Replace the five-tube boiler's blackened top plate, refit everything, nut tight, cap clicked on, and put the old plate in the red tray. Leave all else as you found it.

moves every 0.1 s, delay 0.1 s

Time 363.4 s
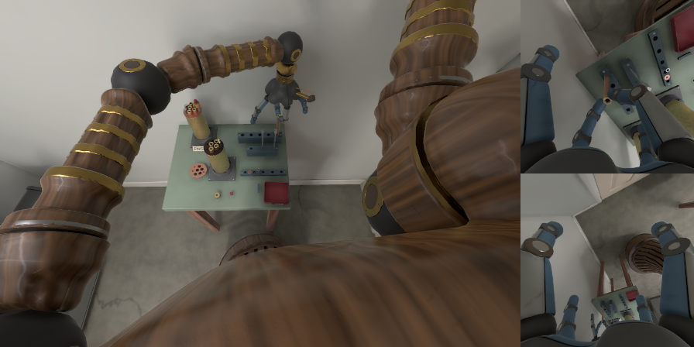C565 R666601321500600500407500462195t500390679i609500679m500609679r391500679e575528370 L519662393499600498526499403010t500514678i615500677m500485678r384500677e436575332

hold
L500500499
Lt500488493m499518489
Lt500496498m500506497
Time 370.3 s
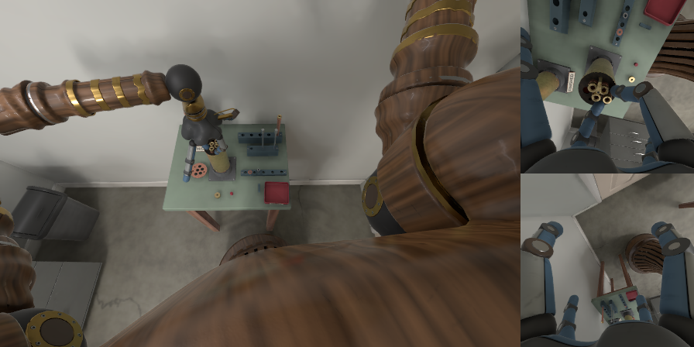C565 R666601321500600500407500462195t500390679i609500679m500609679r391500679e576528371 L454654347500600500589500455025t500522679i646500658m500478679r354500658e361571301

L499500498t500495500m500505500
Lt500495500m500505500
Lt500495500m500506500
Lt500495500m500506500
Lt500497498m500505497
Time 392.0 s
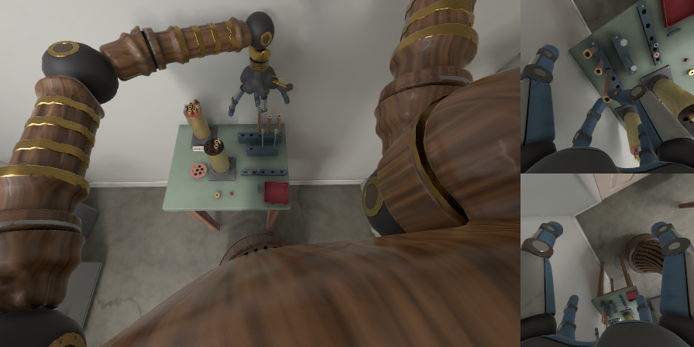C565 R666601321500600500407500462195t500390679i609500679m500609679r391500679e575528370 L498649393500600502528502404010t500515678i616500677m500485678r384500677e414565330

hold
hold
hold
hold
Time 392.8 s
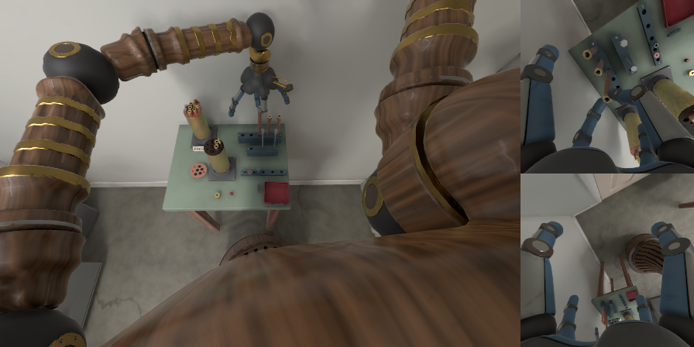C565 R666601321500600500407500462195t500390679i609500679m500609679r391500679e575528370 L498650392500600502528502404010t500515678i616500677m500485678r384500677e414566330

L499503498
hold
hold
hold
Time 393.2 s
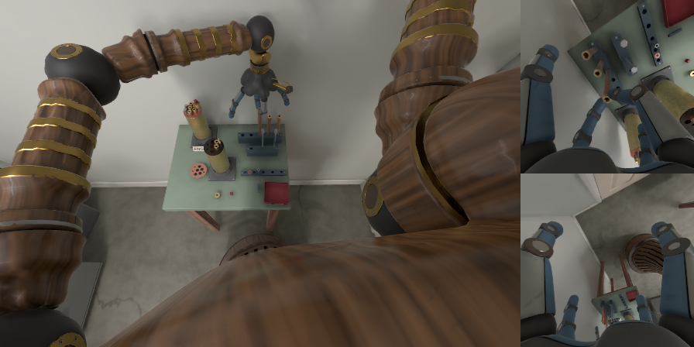C565 R666601321500600500407500462195t500390679i609500679m500609679r391500679e575528370 L498651392500600502528502404010t500515678i616500677m500485678r384500677e414567330

hold
L500503499
L499508499
L499513499
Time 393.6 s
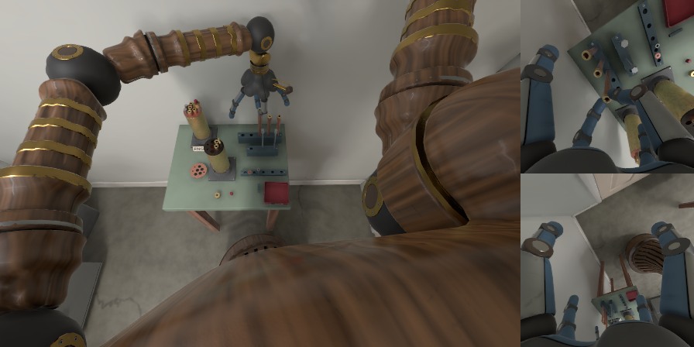C565 R666601321500600500407500462195t500390679i609500679m500609679r391500679e575528370 L498653392500600502528502404010t500515678i616500677m500485678r384500677e414568330

L499515499
L499516499500500500500
L499514499
L500511498
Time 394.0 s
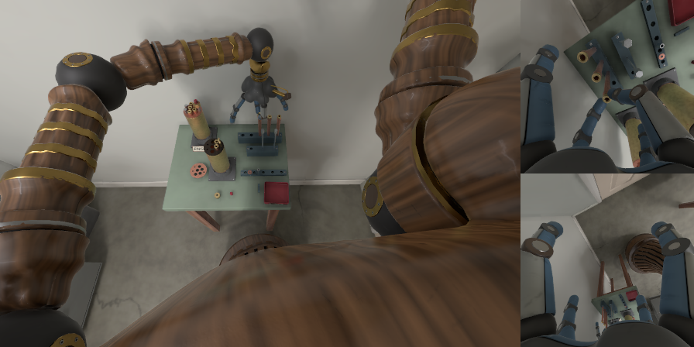C565 R666601321500600500407500462195t500390679i609500679m500609679r391500679e575528370 L498660393500600502528502404010t500515678i616500677m500485678r384500677e415572330

L500507498
hold
hold
hold
Lt500487493m500519489
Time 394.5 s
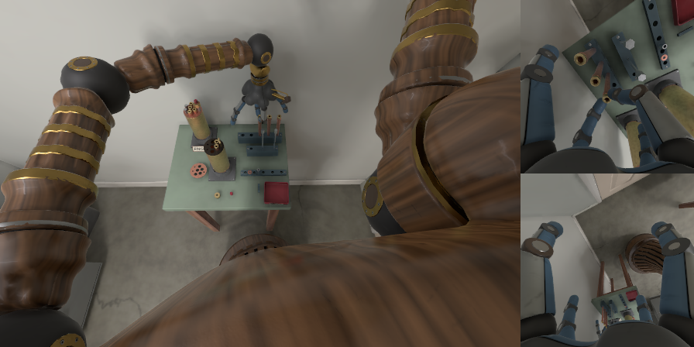C565 R666601321500600500407500462195t500390679i609500679m500609679r391500679e575528371 L498662393500600502528502404013t500516678i616500677m500484679r384500677e415573330

Lt500496498m500507497
Lt500501500m500499500
Lt500501500m500499500
Lt500502499m500498499
Lt500502499m500498499
Lt500506500i505500497m500494500r494500497
Lt500507501i517500491m500493501r484500491
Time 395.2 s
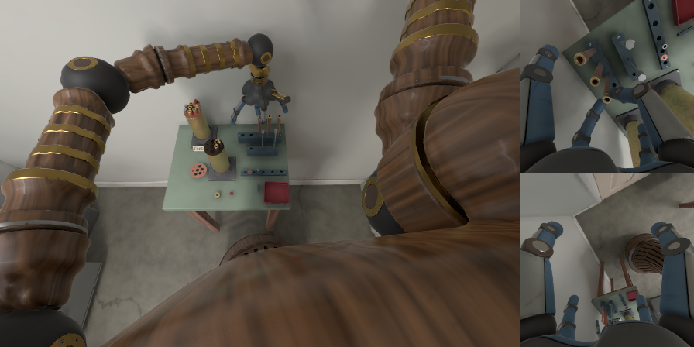C565 R666601321500600500407500462195t500390679i609500679m500609679r391500679e575528370 L498662393500600502528502404020t500520678i618500676m500480678r382500676e415573330

Lt500504501i517500490m500495501r480500488
Li516500490r480500488
Li514500490r485500489
Li513500490r490500492
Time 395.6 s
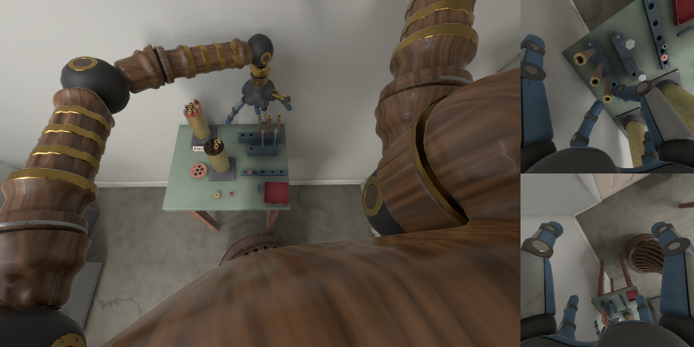C565 R666601321500600500407500462195t500390679i609500679m500609679r391500679e575528370 L498662393500600502528502404026t500523678i640500663m500477679r359500662e415573330

hold
L499498499i504500496m500501500r494500495
L499494498t500498499i502500498m500504498r495500496
L499489498t500499500i503500497m500501500r495500496e501499500
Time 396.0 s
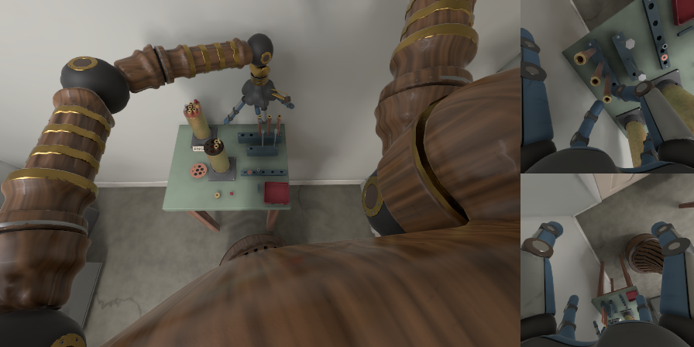C565 R666601321500600500407500462195t500390679i609500679m500609679r391500679e575528370 L498661393500600502528502404024t500522678i642500661m500479678r356500659e415572330

L499480498500497500500i505500496e502496501
L499472498500493499500
L498468497500488499500
L495471494499484500500i501500499r498500498
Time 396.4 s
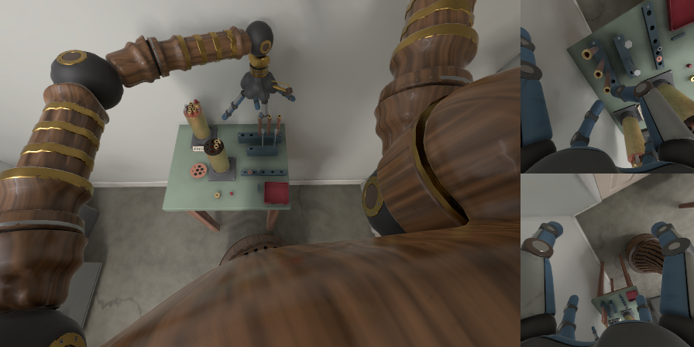C565 R666601321500600500407500462195t500390679i609500679m500609679r391500679e575528370 L498651392500600502538502408024t500522678i646500657m500478679r356500659e413568330

L489475489499483500500
L483480483500482500500
L478483480500482500500
L477483478499482499500
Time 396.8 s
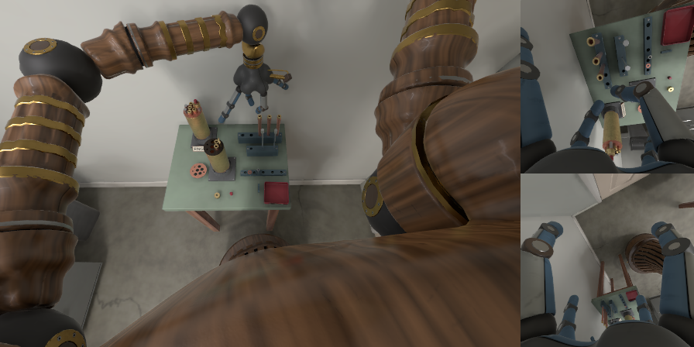C565 R666601321500600500407500462195t500390679i609500679m500609679r391500679e575528370 L491642386500600502562502421024t500522678i646500657m500478679r356500659e404562327

L478484478499482499500
L479484479499483500500
L479484479499483500500
L478485479499482500500
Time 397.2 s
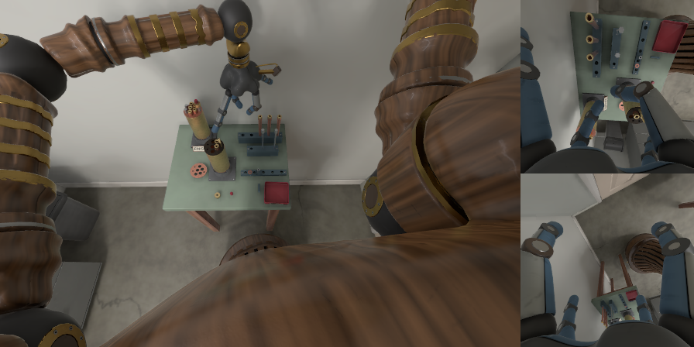C565 R666601321500600500407500462195t500390679i609500679m500609679r391500679e576528370 L481634376500600502583501444024t500522678i646500657m500478679r356500659e392558323

L478485479499482500500
L478484479499483500500
L477484478499483500500
L477484478499482500500
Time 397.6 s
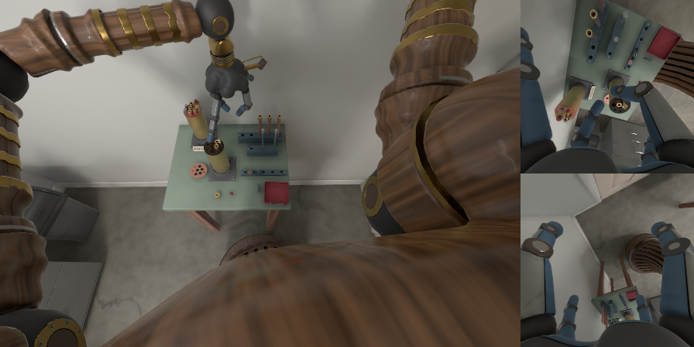C565 R666601321500600500407500462195t500390679i609500679m500609679r391500679e576528371 L472628367500600502595500468024t500522678i646500657m500478679r356500659e381553316

L478484479499482500500
L479485479499482500500
L481489481499483500500e484496488
L483493483499483500500e487499490
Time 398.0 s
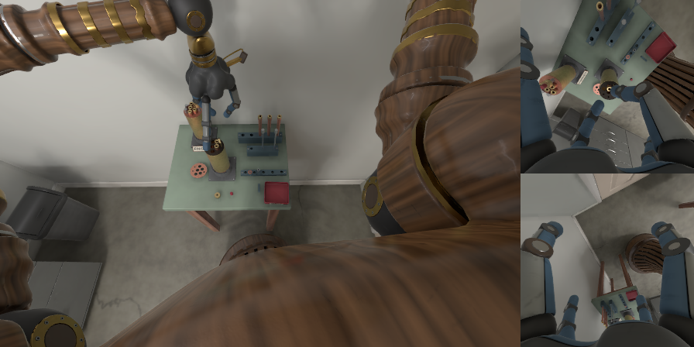C565 R666601321500600500407500462195t500390679i609500679m500609679r391500679e576528371 L464623360500600501600500492024t500522678i646500657m500478679r356500659e372549310

L486500485499483500500
L488506488499483500500
L492514492499483500500
L494521495499482500500
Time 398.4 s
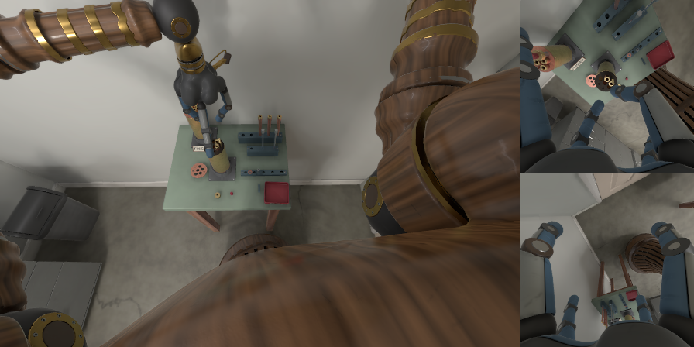C565 R666601321500600500407500462195t500390679i609500679m500609679r391500679e576528371 L459625356500600500598500518024t500522678i646500657m500478679r356500659e367550306

L497527496500482500500
L499530497500483500500
L500531498500485500500
L499531499500488500500
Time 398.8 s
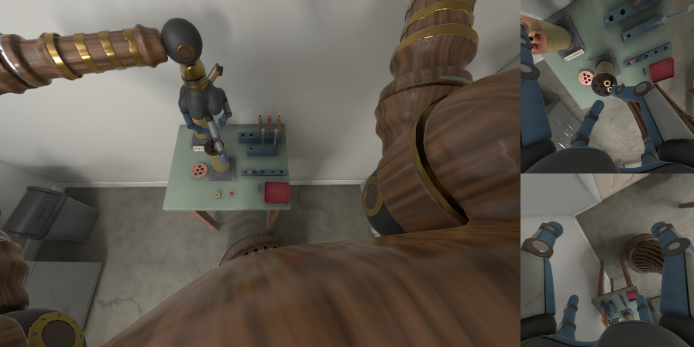C565 R666601321500600500407500462195t500390679i609500679m500609679r391500679e576528371 L459640355500600500589500545024t500522678i646500657m500478679r356500659e367556306

L499525498501492500500
L499516498
L500508498
hold
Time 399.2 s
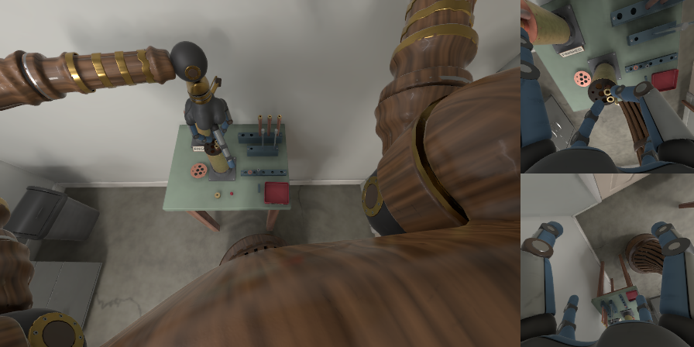C565 R666601321500600500407500462195t500390679i609500679m500609679r391500679e576528371 L459647355500600500587500549024t500522678i646500657m500478679r356500659e367561307

hold
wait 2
L499503498
L499507498
L499511498
